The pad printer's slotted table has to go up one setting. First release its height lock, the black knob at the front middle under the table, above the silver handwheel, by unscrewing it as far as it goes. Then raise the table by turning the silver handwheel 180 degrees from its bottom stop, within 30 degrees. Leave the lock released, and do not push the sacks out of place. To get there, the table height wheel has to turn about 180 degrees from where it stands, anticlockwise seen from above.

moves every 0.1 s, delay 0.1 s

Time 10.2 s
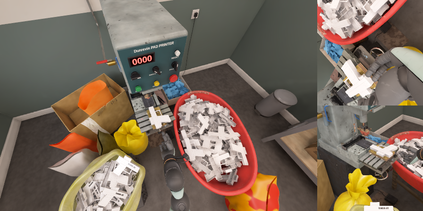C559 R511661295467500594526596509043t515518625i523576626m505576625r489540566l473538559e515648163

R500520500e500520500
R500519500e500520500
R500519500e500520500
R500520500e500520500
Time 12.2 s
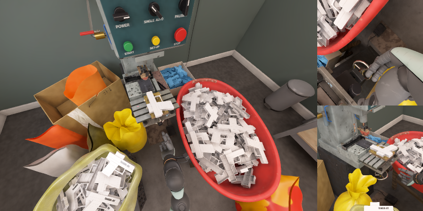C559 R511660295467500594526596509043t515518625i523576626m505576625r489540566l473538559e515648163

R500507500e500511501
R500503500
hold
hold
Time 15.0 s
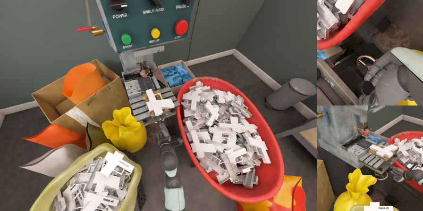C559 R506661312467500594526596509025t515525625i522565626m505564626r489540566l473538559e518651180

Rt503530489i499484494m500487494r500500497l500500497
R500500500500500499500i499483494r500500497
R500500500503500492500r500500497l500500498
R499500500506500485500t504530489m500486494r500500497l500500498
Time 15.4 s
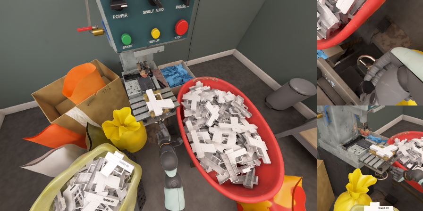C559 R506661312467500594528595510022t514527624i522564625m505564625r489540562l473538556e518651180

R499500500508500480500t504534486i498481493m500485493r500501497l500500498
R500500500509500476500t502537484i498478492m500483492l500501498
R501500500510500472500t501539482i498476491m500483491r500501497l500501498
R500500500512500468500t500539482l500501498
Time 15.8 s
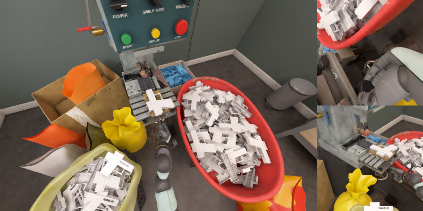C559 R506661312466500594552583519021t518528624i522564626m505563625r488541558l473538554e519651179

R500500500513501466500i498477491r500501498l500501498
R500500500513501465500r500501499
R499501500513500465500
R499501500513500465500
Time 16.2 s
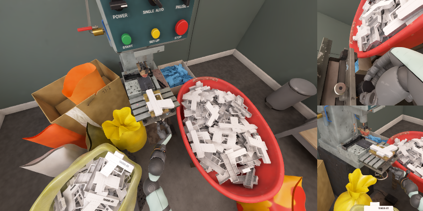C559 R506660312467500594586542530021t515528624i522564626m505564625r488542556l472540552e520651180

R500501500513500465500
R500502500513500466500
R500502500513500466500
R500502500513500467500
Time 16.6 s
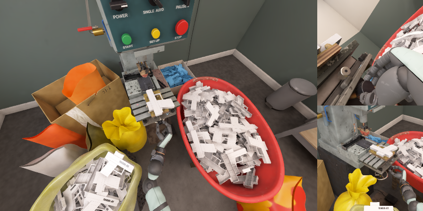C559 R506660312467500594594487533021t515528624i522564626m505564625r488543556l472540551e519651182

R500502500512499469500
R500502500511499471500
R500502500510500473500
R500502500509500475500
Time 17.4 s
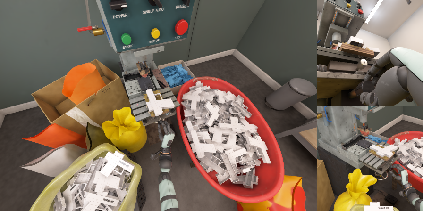C559 R506661312467500594547413516021t515528624i522564626m505564625r488543556l472540551e517651187

R501502500505499483500
R501502501505499484500
R500502500505499485500t501537483i498476490m500481491
R499501500505499486500
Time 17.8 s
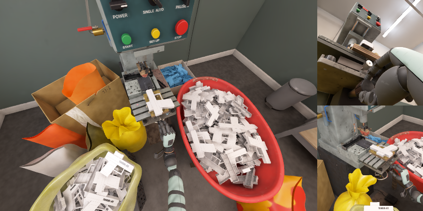C559 R506661312468500595520402507020t519529624i522566626m505564625r488543556l472540551e519651194

R499501499504499490500
Rt495536483i498474490
R498501499500499498500
hold
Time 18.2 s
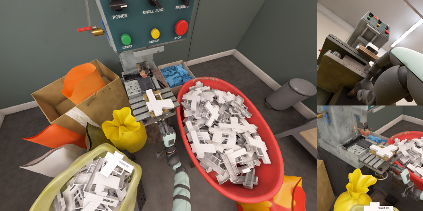C559 R506661312468499595510400502020t522529624i522566626m505563625r488543556l472540551e521651198

R500500499500500500500t493536483
hold
Rt492536483
hold
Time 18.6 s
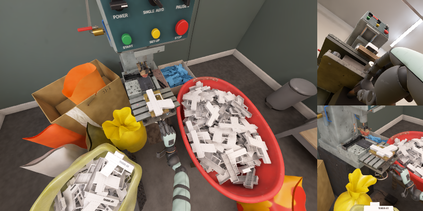C559 R507661312468499595510401502020t522529624i522566626m505563625r488543556l472540551e521651197

Rt491536483
R500500500500500500500
hold
Rt490536483
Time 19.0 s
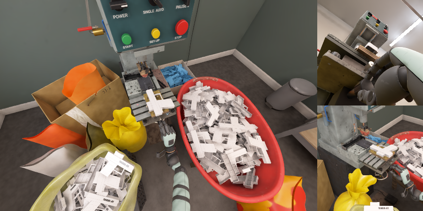C559 R506661312469498595512401502020t521529624i522566626m505563625r488543556l472540551e521651197

R501500500
Rt495525491i499483494m500488494
R499500499500499497500t502506499i500496499m500497499
R498500498500498496500t505500500i500500499m500501500
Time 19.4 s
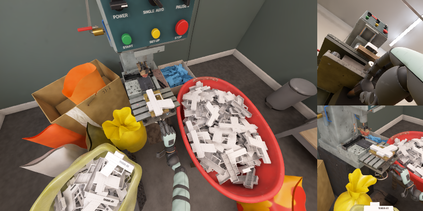C559 R506661312468499595511401502021t516529624i522567626m505563625r488543556l472540551e521651197

Rt504500500i500500499
Rt502500500i500499500m500501500
Rt501500499i500500501
Rt501497499i500502500m500503499
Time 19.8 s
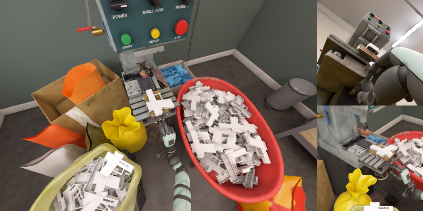C559 R506661312467500595508400502025t520527624i522569626m505566626r488543556l472540551e521650198

Rt498493500i501506499m500507499r500499504l500499503
Rt496492500i501507499m500510499r500498506l500498505
Rt496495500i500504499m500507500r500497507l501498505
Rt497498501m500502501r500499505l500499504
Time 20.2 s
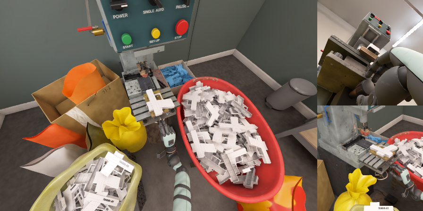C559 R506661312467500594508400502039t518520624i523575625m505575625r489541561l473538555e521650198

Ri500499500m500499501r500500504l500500503
Rt499500500m500498500
hold
Rr500500501l500500501
R501500500t499500500
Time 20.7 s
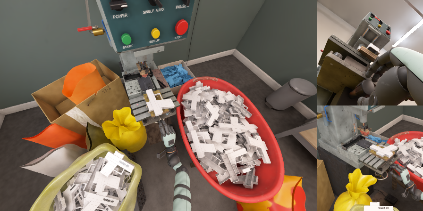C559 R506661312467500594508400502040t516519624i523574625m505574625r489540566l473538559e521650198

R502500497
R504501490499500501500
R506503485498500505500
R505504485495500512500
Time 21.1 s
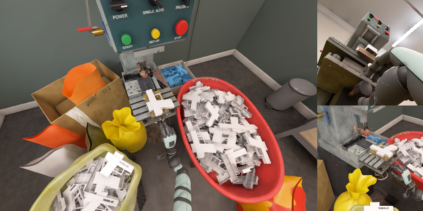C559 R507661309467500594510401503040t515519624i523574625m505574625r489540566l473538560e521651196

R504504488493500517500
R504504490493500518500
R505505491493501518500
R505506492493501518500
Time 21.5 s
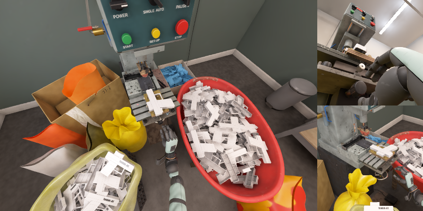C559 R509664304466501594537408514040t515519624i523574625m505574625r489540566l473538560e517651181

R504507492493501519500t500503500i500497500m500497500
R504508493493501520500t500505500i500495500m500495500
R504508494493501520500
R503511495492500523500t500504500i500496500m500496500
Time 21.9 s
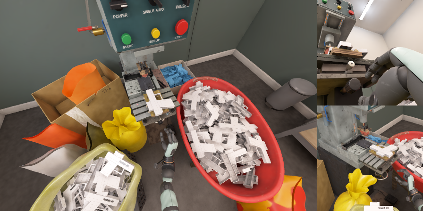C559 R511667301466500594559423522033t515523624i523571625m505570625r489540566l473538560e519651177

R502514495490500527500t500503500i500498500m500498500
R501516496489501529500t501513497i499493499m500494498r500500498l500500498
R500517497489501529500t500501500i500499500m500499500r500499500l500499500
R499518500489501529500t500505499i500497499m500497499r500500499l500500499
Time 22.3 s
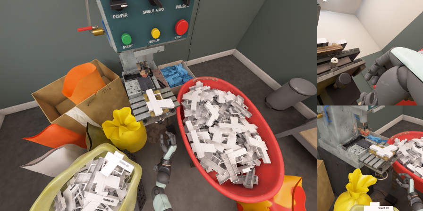C559 R511673298466500594585457530019t515531623i522565625m505565624r489540565l473538559e521651177

R498519501488500529500t500495501i500503500m500502501r500500501l500500501
R496518502489500529500
R494519503489501529500t500496501i500502501
R493518506489502529500
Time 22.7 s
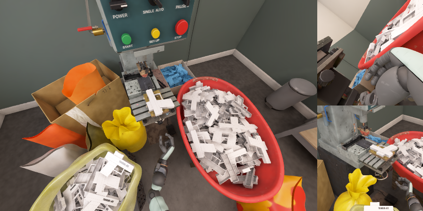C559 R510681299467499594594504533024t515528624i522567625m505567625r489540566l473538559e523651176

R492517507489503529500
R491517508490504529500
R489516510490505529500
R489514512491506529500
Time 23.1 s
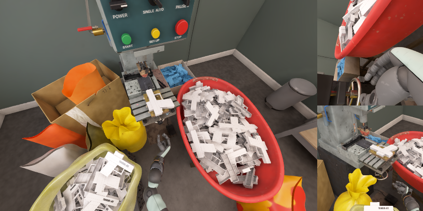C559 R507689302472499596583550524026t515526624i522567625m505567625r489540566l473538559e522651178

R489512513492507529500
R488511515492507529500
R487510517493507529500
R485509523495508526500
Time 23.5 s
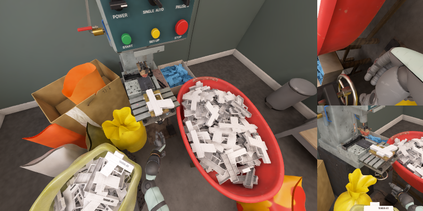C559 R502695309483500599553584509026t515526624i522567625m505567625r489540566l473538559e518651183

R483507529497508521500
R481505538498506513500
R482503545499504505500
R484501546500503501500
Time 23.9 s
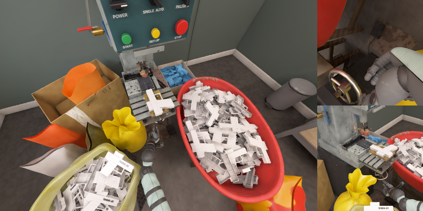C559 R495698323494500600530595502026t515526624i522567625m505567625r489540566l473538559e512651196

R488500541
R492500532499500500500
R495500524
R497500517
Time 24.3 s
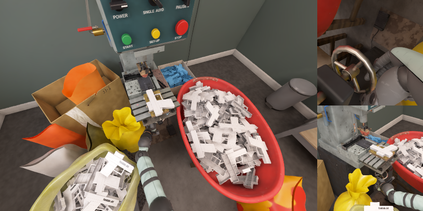C559 R491698340496500600529596501026t515526624i522567625m505567625r489540566l473538559e503645215

R498500511
R499501505
hold
hold
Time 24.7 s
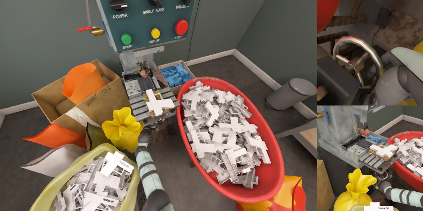C559 R490698345496500600529596501026t515526624i522567625m505567625r489540566l473538559e501642222

hold
hold
Rt500501500i500499500
Rt500504500i500496500m500497500
Rt500505500i499494500m500496500
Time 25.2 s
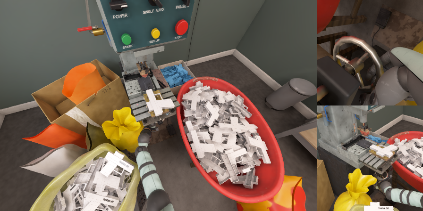C559 R490698345496500600529596501025t515527624i522567626m505567625r489540566l473538559e501642222

Rt500505500i499494500m500495500
Rt500504500i499494500m500495500
Rt500504500i499494500m500495500
Rt500504500i499494500m500495500
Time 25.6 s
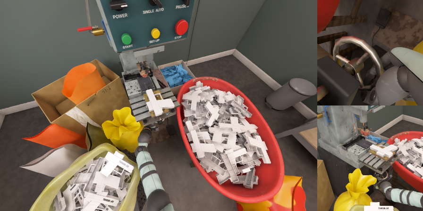C559 R490698345496500600529596501012t515532624i522559626m505561625r489540566l473538559e501643222

Rt500499500i499494500m500495500
Ri500499499m500495500
Rm500495500
Ri500500499m500495500
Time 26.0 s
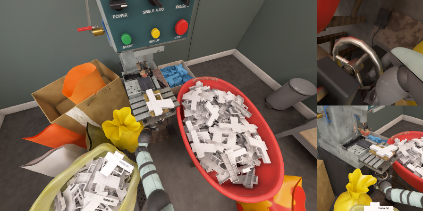C559 R490698344496500600529596501008t515532625i521556626m505555625r489540566l473538559e501643222

Rt500508499i499493499m500499499r500500499l500500499
Rt501511497i499491498m500498497r500500497l500500497
R500499499i499492498
R499499496500499501500t501510497m500496498r500500497l500500497
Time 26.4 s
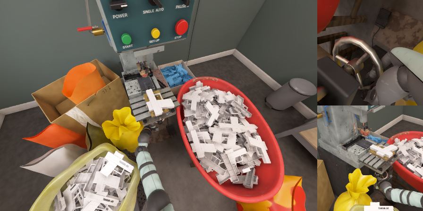C559 R490698344496500600529596501005t515534624i521555626m505554624r489540564l473538557e501643221

R499500491500498502500t501511497i499491497r500500497l500500498
R500500486500497502500t501512496i499489496m500494497l500500498
R502501483500496502500t501513495i499488495m500493496r500500497l500500498
R504501481500496502500t501515495m500492496l500501498
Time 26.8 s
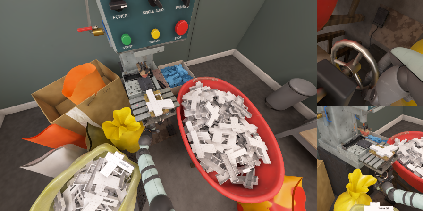C559 R489698341492500600527596502004t515536624i521554626m505554625r489540561l473538555e503645217

R506501481500497502500r500501497l500501498
R509501482500497503500l500501498
R511501483499496503500r500501498
R514501484499496502500
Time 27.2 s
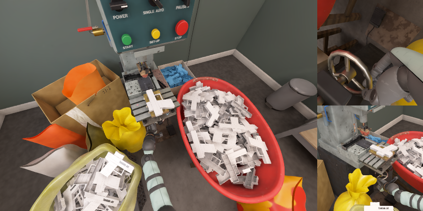C559 R492698334486500599522597503003t515536624i521554626m505554625r488541557l473539552e510649206

R516501486500497502500r500501499l500501499
R518501487500497503500
R520500490499497503500
R521500493499497502500
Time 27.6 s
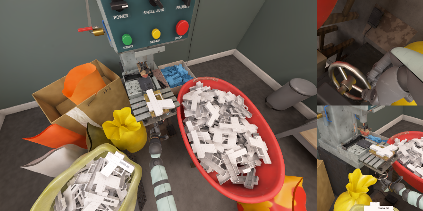C559 R497698330481500598518598504005t515535624i521555626m505554625r488542556l472540551e514650200

R521500496500497502500i499487495m500493497r500501499l500501500
R522500499500498502500
R522499502500498502500
R521499504500497502500
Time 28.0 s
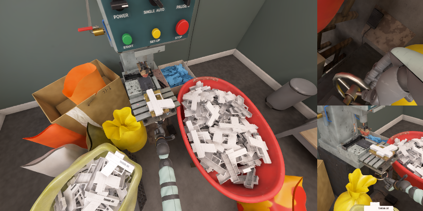C559 R504698329475500597515599504006t514534625i521556626m505554624r488543555l472540551e516651198

R521499507500497501500t504517494m500494498
R520498509500498500500
R517498511500498500500
R515499513500498500500
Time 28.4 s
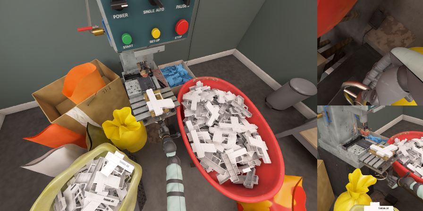C559 R511698331470500596513599504007t514533624i521556626m505554625r488543555l472541551e518650201

R514499515500497500500
R511499515500497500500
R509498515501498500500
R506499514501498500500
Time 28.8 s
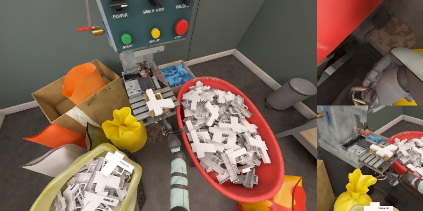C559 R515698336466500594513599504005t514534624i521553625m505554625r488543555l472541551e521649207

R504499513500498500500
R503499512
R501499509500499500500i499493497
hold
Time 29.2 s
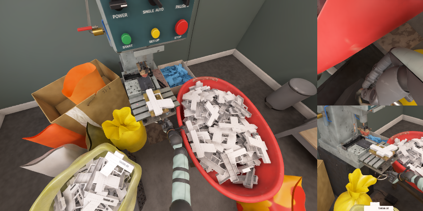C559 R516698341464500593513599505001t516535624i521548624m505554625r488543555l472541551e522647213

Ri500496499m500493497
Rt501516495m500491496
Rt500515495m500492496
Rt500507498i500498499m500496498
Rt500499500i500500499m500499500
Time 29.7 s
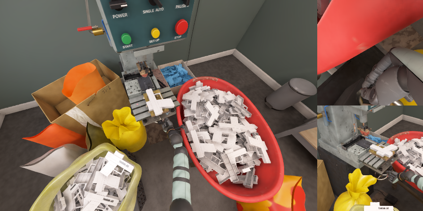C559 R516698341463500593513599505000t517536624i521548624m505555625r488543555l472541551e522647214

Ri500501500m500501500
Rt500499500i500501500
Ri500502500m500501499
Rt500498500i500502500m500501500
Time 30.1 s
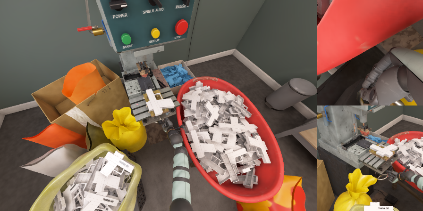C559 R516698341463500593513599505003t517534624i521549624m505557626r488543555l472541551e522647214

R499500500t500494500i501507501m500506500r500499501l500500501
Rt499491500i501516501m500511500r500499505l500499504
Rt499489500i502522500m500513499r500498507l501497505
Rt499488500i502517500m500511499r500498507l501498506
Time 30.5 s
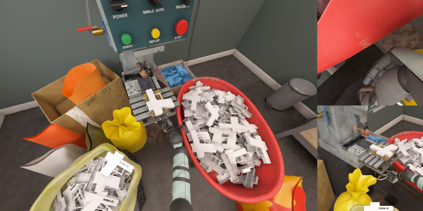C559 R516698341463500593513599505020t516527624i522561625m505565625r488542559l472540554e522647214

Rm500507500r500499505
Rt499496500i500503501r500499503l500500503
Rt499500501r500500502
Rt500501500
hold
